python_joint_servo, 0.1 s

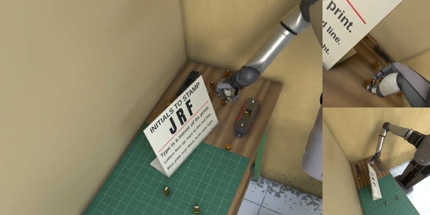R joints 115 61 17 109 20 34 -69, 462 -311 32, 0 0 -100, 97 -25 0, 5, tips 13 27 105, 13 51 105, 5 37 62, -8 34 55. Torso joints 831. Base. Camera 136 542 1023, 40 -54 -74, -87 -47 -13
arm.servo_j([2.001, 1.057, 0.303, 1.898, 0.358, 0.590, -1.203])
arm.gripper.move(0.005)
arm.move_thumb(0.013, 0.027, 0.105)
arm.move_index(0.013, 0.051, 0.105)
arm.move_middle(0.005, 0.037, 0.062)
arm.move_ring(-0.008, 0.034, 0.055)
torso.move(0.831)
base.move(0.000, 0.000, 0.000)

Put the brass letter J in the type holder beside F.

arm.gripper.move(0.002)
arm.move_thumb(0.013, 0.028, 0.105)
arm.move_index(0.013, 0.050, 0.105)
